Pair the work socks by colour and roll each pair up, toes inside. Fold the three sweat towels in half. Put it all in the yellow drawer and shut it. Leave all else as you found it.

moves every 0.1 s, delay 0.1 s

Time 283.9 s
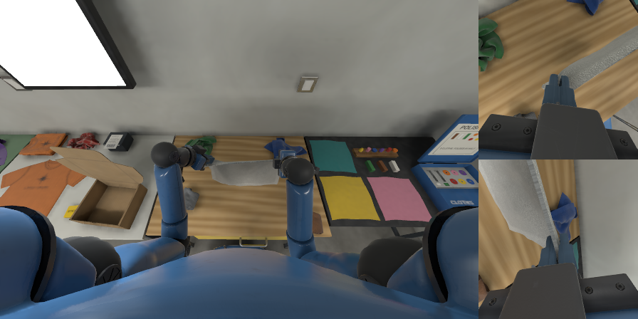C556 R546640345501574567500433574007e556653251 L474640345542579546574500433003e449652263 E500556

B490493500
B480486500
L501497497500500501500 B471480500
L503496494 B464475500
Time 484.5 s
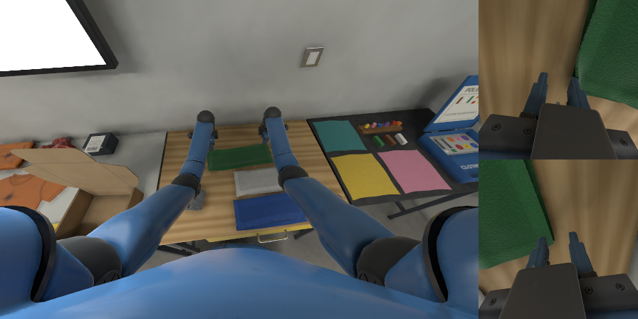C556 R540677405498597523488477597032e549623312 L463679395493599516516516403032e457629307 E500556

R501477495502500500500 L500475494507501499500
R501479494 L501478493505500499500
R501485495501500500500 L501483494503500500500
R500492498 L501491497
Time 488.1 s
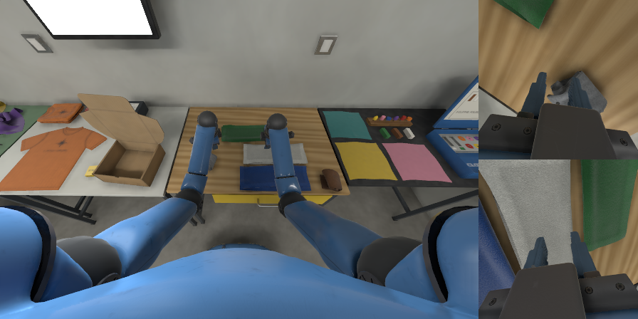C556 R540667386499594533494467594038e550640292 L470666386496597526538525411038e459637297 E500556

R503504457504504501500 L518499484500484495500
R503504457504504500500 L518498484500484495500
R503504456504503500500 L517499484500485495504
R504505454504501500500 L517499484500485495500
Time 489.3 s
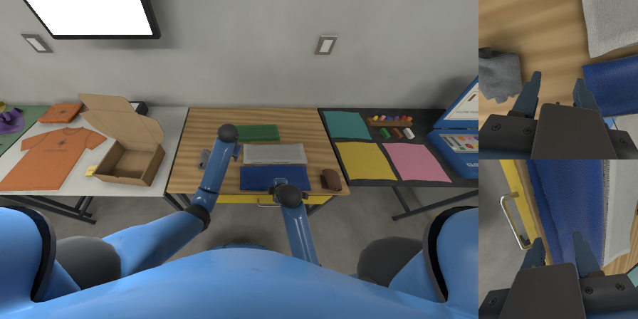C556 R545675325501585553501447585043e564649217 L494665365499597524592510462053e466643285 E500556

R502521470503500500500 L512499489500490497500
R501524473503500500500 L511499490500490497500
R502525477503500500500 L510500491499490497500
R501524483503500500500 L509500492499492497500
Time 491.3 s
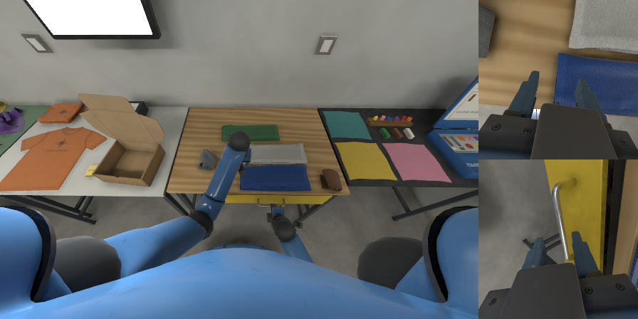C556 R546707313501582558501442582040e570643204 L504664356501597524600501492056e469644280 E500556

R500517515498500500500
R501513512498500500500
R501509508
R500504504
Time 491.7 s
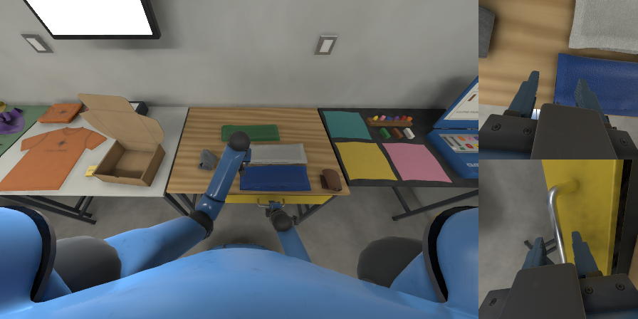C556 R546715319501584555501445584040e565647212 L504664356501597524600501492056e469644280 E500556

hold
hold
R500500500500500500491
R500501500499500500479
R500501501
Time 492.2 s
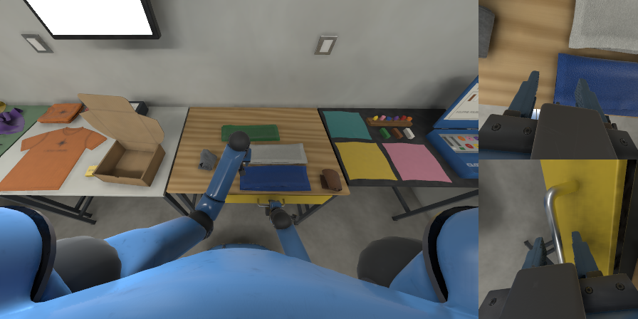C556 R546716320501584554501446584040e565647213 L504664356501597524600501492056e468644280 E500556

R500501501500500500468
R501502501
R501502501
R501502501
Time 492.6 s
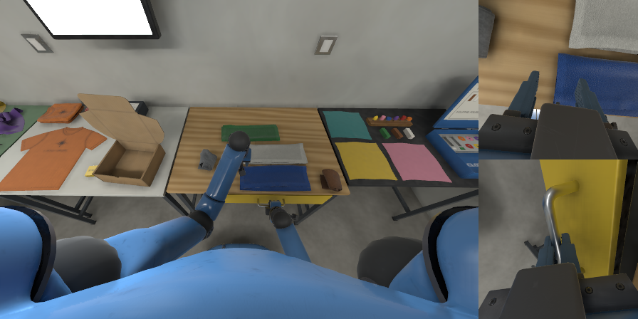C556 R547716321501584554501446584012e564647214 L504664356501597524600501492056e469644280 E500556

hold
R501502501500500500495
hold
R501503501
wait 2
R501503496499500500500
R501502491498500500500
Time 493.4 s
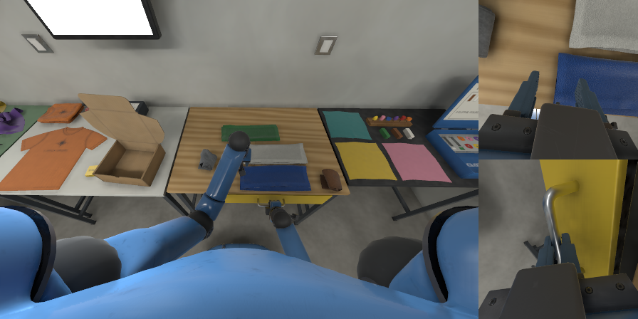C556 R547716321501584554501446584012e564648214 L504664356501597524600501492056e469644281 E500556

R501502487497500500500
R501502484497500500500
R501502482497500500500
R501502482497500500500
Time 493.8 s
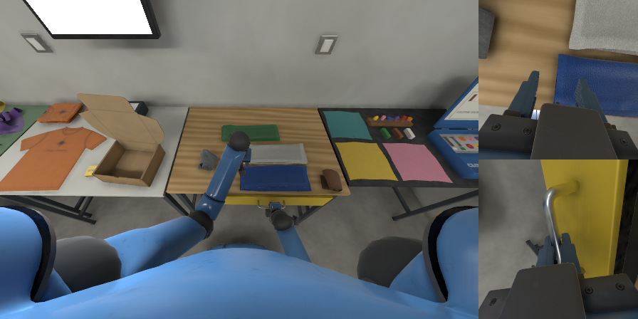C556 R546716317501585553501447585012e565646211 L504664356501597523600501492056e469644280 E500556

R501502484497500500500
R501502486497500500500
R501501486497501500500
R501501485497501499500
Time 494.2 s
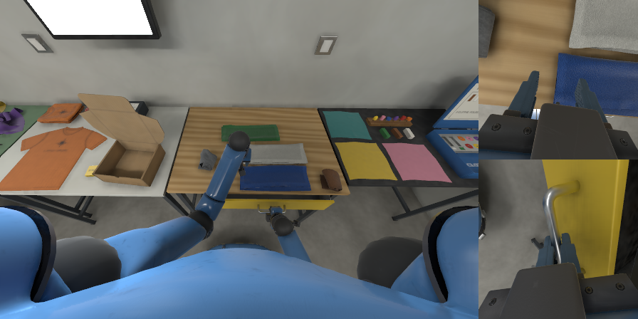C556 R546716312501586551501449586012e567645208 L504664356501597524600501492056e469644280 E500556

R501501486497500500500
R501501487497500500500
R502501491
R502501495
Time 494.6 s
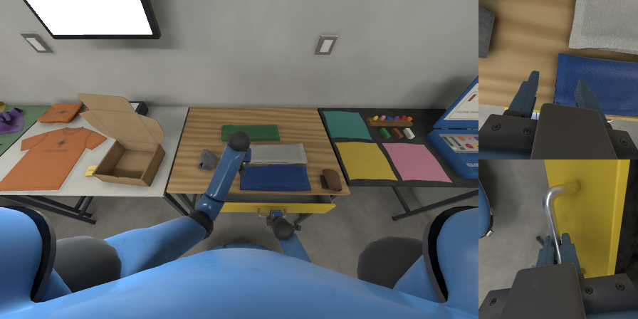C556 R546716306501588547501453588012e570643205 L504664356501597524600501492056e469644280 E500556

hold
hold
R501501493498500500500
R501501488497500500500
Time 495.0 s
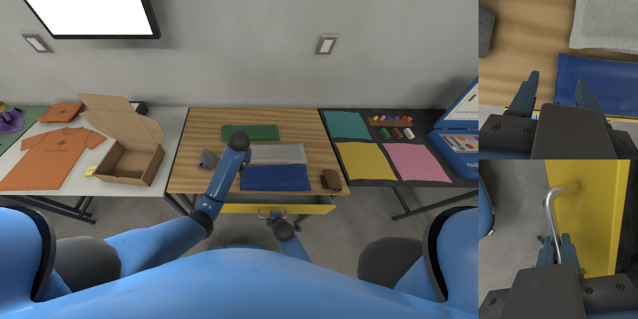C556 R546716305501588547501453588012e570643205 L504664356501597524600500492056e469644280 E500556

R501501483496500500500
R501501479495500500500
R501501476494501500500
R502501476494501500500
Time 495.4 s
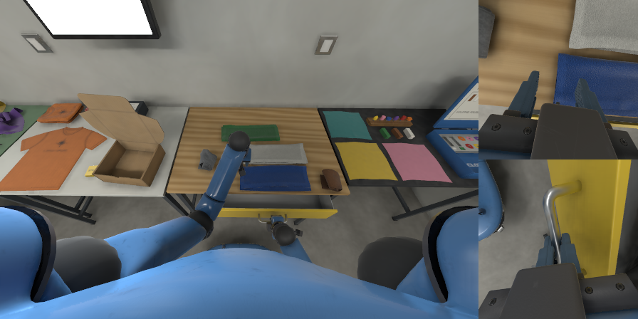C556 R546716298501591542501458591012e573641202 L504664356501597524600501492056e469644280 E500556

R501501476495500500500
R501501477495500500500
R501501477494500500500
R502501477494501500500
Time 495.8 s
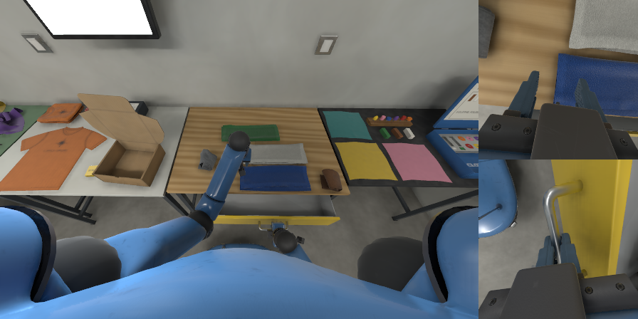C556 R546716289501593536501464593012e578638199 L504664356501597524600501492056e469644280 E500556

R502501476495501500500
R502501476495500500500
R502501476494500500500
R501501476494501499500
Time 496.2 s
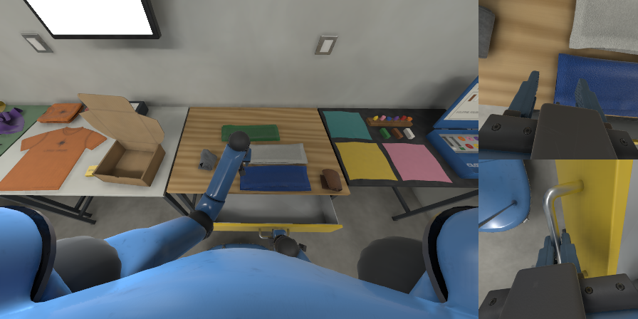C556 R546716280500596529501471596012e585635198 L504664356501597524600500492056e469644280 E500556

R502502476495501499500
R502501478495500500500
R502501481495500500500
R502501486
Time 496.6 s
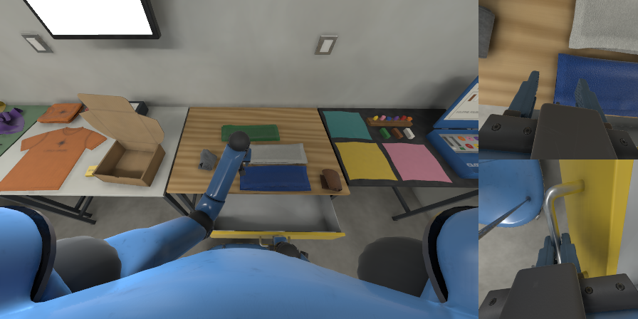C556 R546716271500597523501477597012e594633201 L504664356501597524600501492056e469644280 E500556

R502501492498501500500
hold
hold
R502501497499500499508
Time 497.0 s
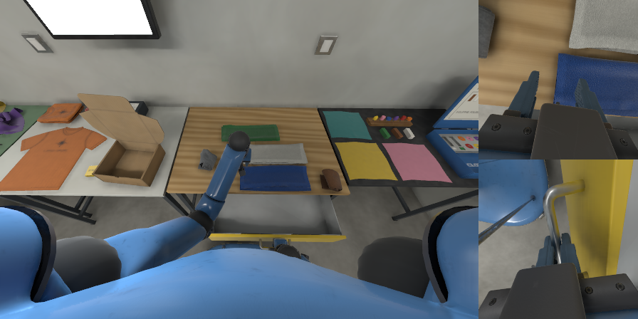C556 R546716269500598521501479598012e598632202 L504664356501597524600501492056e469644280 E500556

R501500497499500500510
R501500497499500500500
R501499498499500500520
R501499498
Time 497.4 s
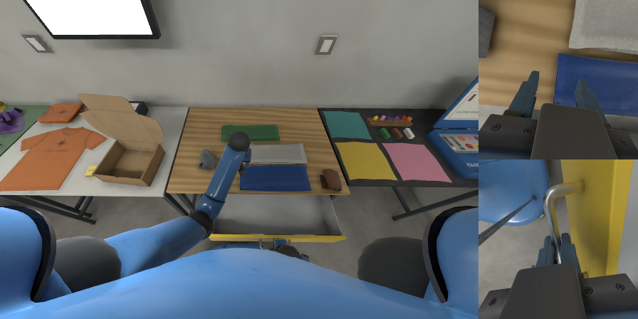C556 R546717268500598520501480598017e598632202 L504664356501597524600501492056e469644280 E500556

R500499499
hold
hold
hold
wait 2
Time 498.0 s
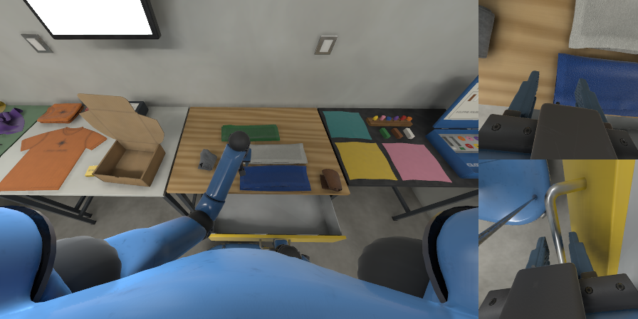C556 R546716268500598520501480598032e598631202 L504664356501597524600501492056e469644280 E500556

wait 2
R500497501 L500497500
R500491501e498492500 L500491500e500491500
R500483500e499483501 L500483500e500482499
R500478499e500479501 L500478500e500478500
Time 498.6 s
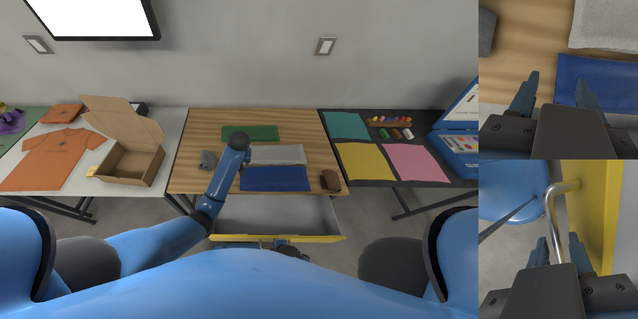C556 R546716268500598520501480598032e597633201 L504664356501597524600501492056e469645280 E500556

R500478499e500480501 L500478499e500479500
R500481500e499481501 L500480500e500480499
R500487500e499486501 L500487500e499485499
Le499494499
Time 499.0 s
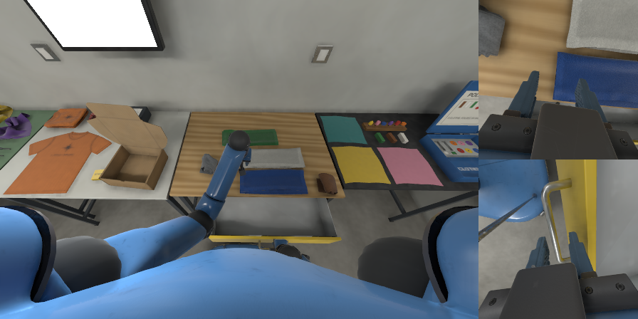C556 R546716268500598520501480598032e597632202 L504664356501597524600501492056e469645281 E500556

hold
hold
hold
R500496500499500500500 L500501499500504501500
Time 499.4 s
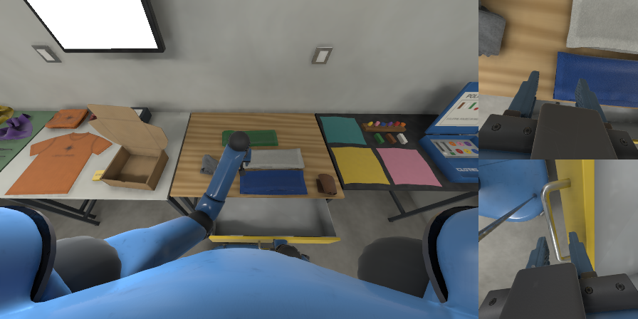C556 R546716268500598520501480598032e597631202 L504664356501597524600501492056e468644280 E500556

R500492500 L500502497500508502500
R500488502499500499500 L500504495500513503500
R500485503 L500505494500516504500
R501484504499500500500 L500506494500517505500
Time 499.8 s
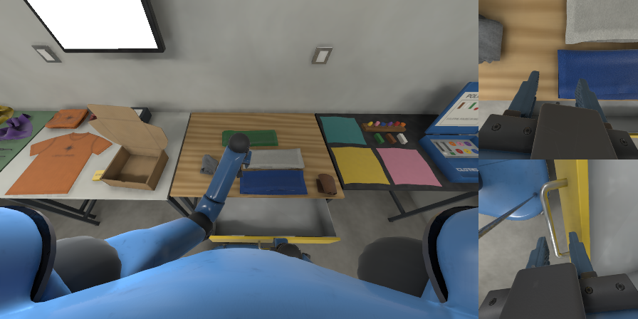C556 R546712269501598519501481598032e596631200 L504666354501597523597504477056e468645279 E500556

R501485505498500500503 L500506494500518505500
R501485507 L500506494500518504500
R502485509500500500504 L500506494500518504500
R503486513 L500506494500518504500
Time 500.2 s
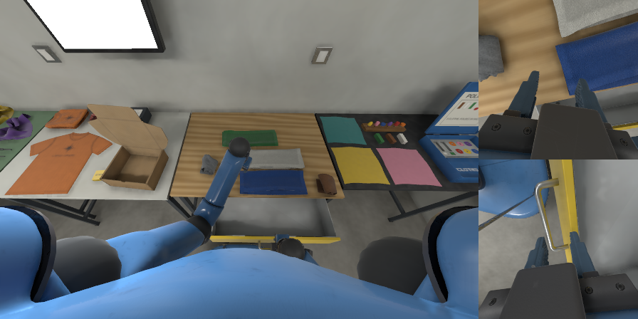C556 R547705272501599517501483599036e587632195 L504669351501597523585512449056e467646276 E500556

R505486517 L500506494500517505500
R508487521501500500500 L500506494500517505500
R509487525502500500504 L500506494500518504500
R510487526 L499506494500518504500
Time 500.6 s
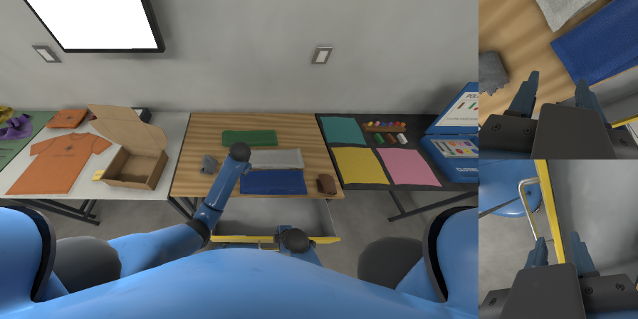C556 R549699280500598518501482598040e575635193 L504671349500597523570517430056e466647274 E500556

R512487527501500500500 L499506494500517504500
R514488527 L500506494500517504500
R516488527501500499505 L501505495500517504500
R519487527 L501505495501516504500
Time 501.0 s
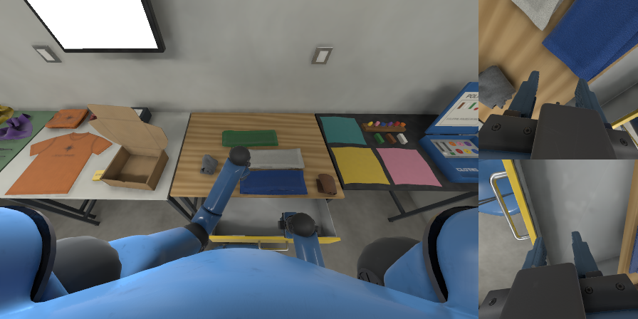C556 R555694292500598519501481598045e560641199 L504674346500597523547520414056e465648271 E500556

R522486527 L500505494501516504500
R525487528 L499505494500516505500
R527488529500500500504 L500505495500516505500
R527491530 L500506495500516504500
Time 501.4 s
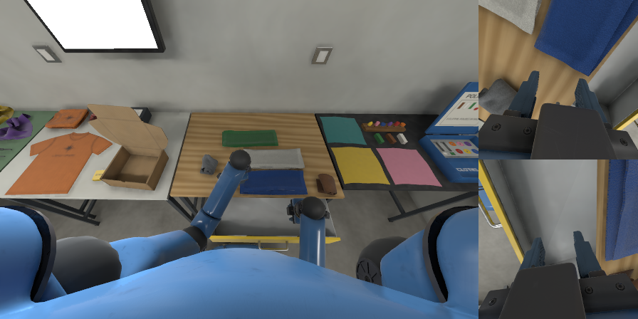C556 R567687306500598520501480598049e551649218 L504677344499597524519524405056e464649268 E500556

R525493530 L500506494499516504500
R524496529498500500500 L500508494498512503500
R522499529497500500504 L501510493497508502500
R521503530496500499500 L503512492495504501500
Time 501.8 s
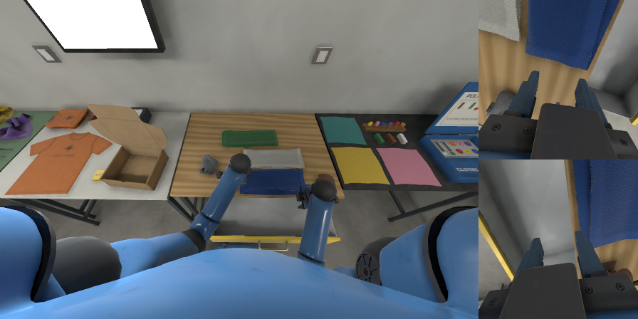C556 R578686319500598517501483598053e554653237 L504680341499598521500521402056e463650266 E500556

R521506530495500499500 L504514492494501500500
R520508530495500500500 L506517492493500500500
R519509529496500500503 L506518492493500500500
R515509523497500499500 L505514493495500500500
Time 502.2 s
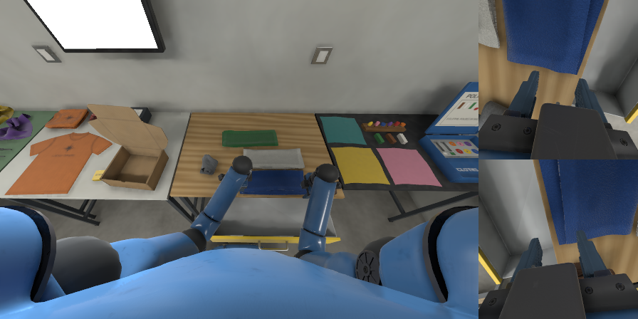C556 R586689330500599511500489599056e559653250 L506687338499599513499512401056e463650267 E500556

R509507515498500499500 L503510495497499500500
R504503507499500500500 L502505497
hold
hold
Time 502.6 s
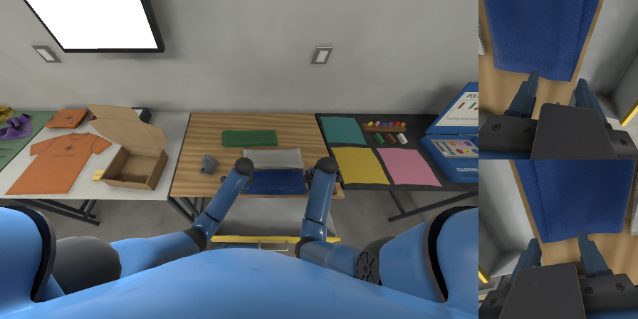C556 R589691336500600507500493600056e562652259 L507691336499600509499509400056e464650267 E500556

hold
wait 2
R500502500 L500502500
R499504500 L501504500
R499506499499500500500 L502507500499500500500
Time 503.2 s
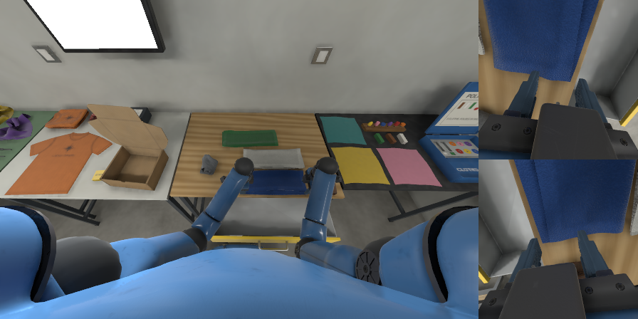C556 R589692336500600508500492600056e562652259 L507691336499600509499509400056e464650267 E500556

R498508499 L502509500499500500497
R498509499499500500500 L502510501499500499500
R499509499 L502510501
R499509499499500500500 L502510500499500500500
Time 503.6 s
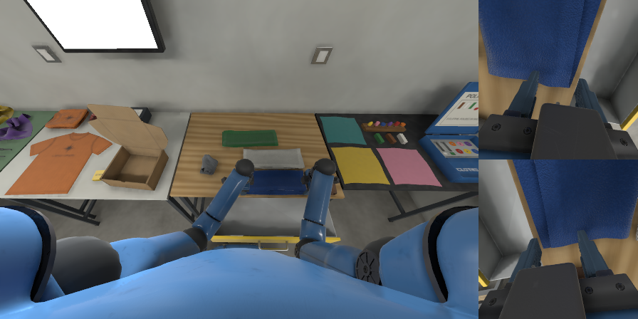C556 R589695336500600506500494600056e562652259 L508695336499600507499507400054e464649267 E500556

R498509499 L502510500
R499507499 L502507500
R500504499 L502504500
R500503499499500500500 L501503500
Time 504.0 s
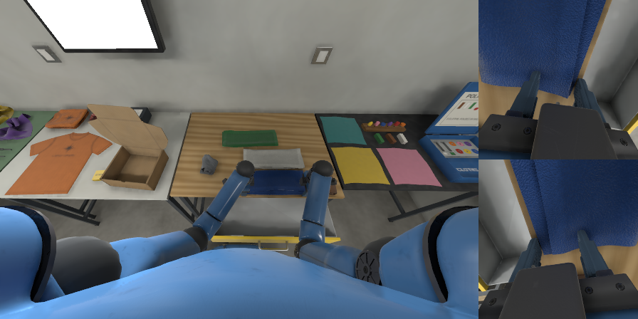C556 R588699336500600506500494600056e561652258 L509699336499600506499506400052e464649268 E500556

hold
hold
hold
R500502500502500500497 L500503500502501500500
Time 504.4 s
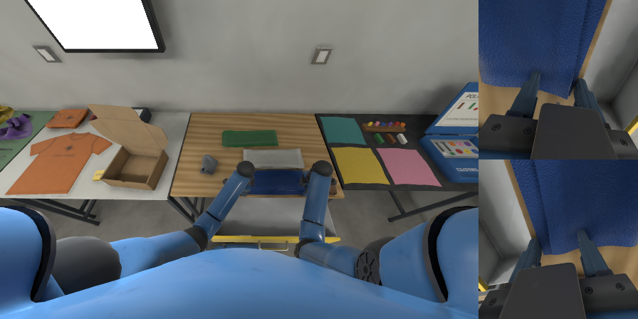C556 R588699336501600505500495600056e562652259 L510699337499600507500507400052e465649268 E500556

R500502500504500500492 L500503501504501500493
R500502501503500500500 L500503501503500500500
R500503502501500500490 L500503502502500500490
R500503504501500500495 L500503504
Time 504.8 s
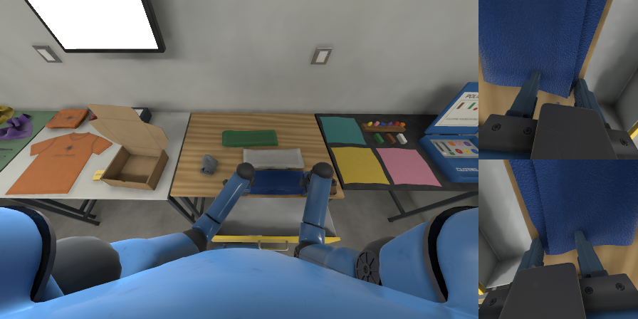C556 R588699337501600510500490600046e561653257 L510699337500599511499511401053e464650267 E500556

R500503504502500500490 L500503505501500501490
R500503504 L500503504502500501492
R500503504502500500494 L500503504503500500490
R500503505503500500500 L500503503503500500500
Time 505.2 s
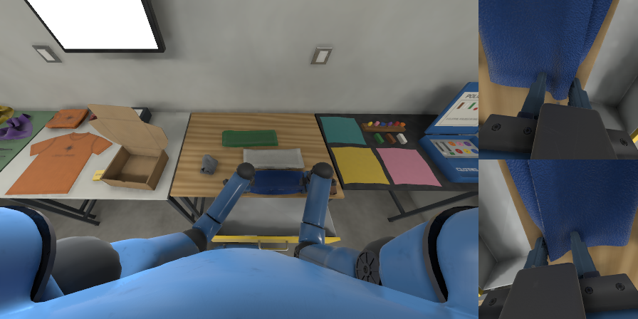C556 R588699338501599512500488599031e561653257 L510699339500599514499514401031e464650267 E500556

R500503504503500501500 L500503504503500500500
R500503503
hold
hold
R500503503502500500493 L499503503502500501490
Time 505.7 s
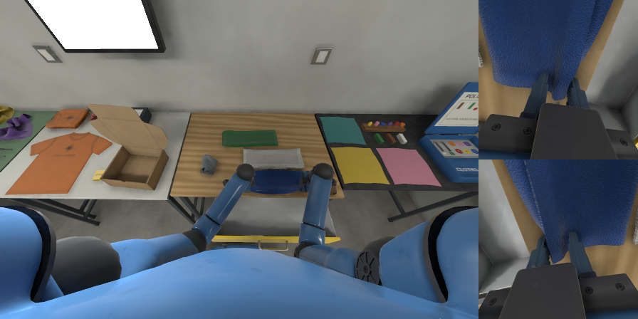C556 R588699339500599515500485599031e561653256 L510699340500599516499516401031e463650266 E500556

R500503505504500500490 L499503504504500501490
R500503505504500500490 L500503504503500500490
R500503505502500500490 L500503505
R500502506501500500490 L499503505
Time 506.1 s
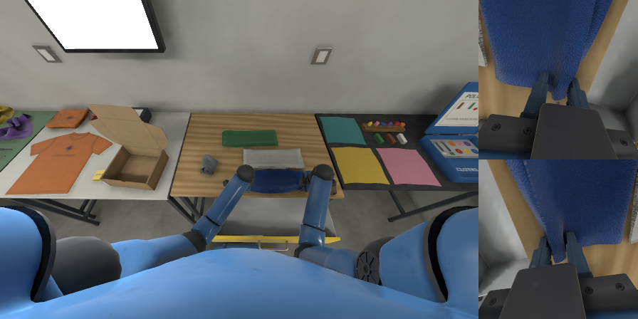C556 R588699340500598519501481598022e560653255 L510699341500598520499520402031e463650265 E500556

R500502506 L499502504500500501490
hold
L500502501
R500501501500500500493 L500502501500500500491
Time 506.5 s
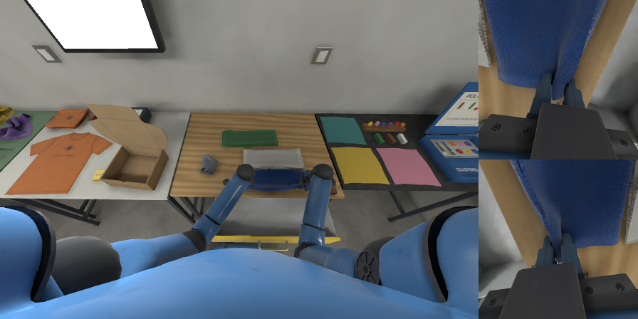C556 R588699341500598520501480598014e561653255 L510699342500598520499520402017e463650266 E500556

hold
R500502501500500500495 L500502500500500500493
R500502501500500500495 L500502500500500500493
L500502500499500500493
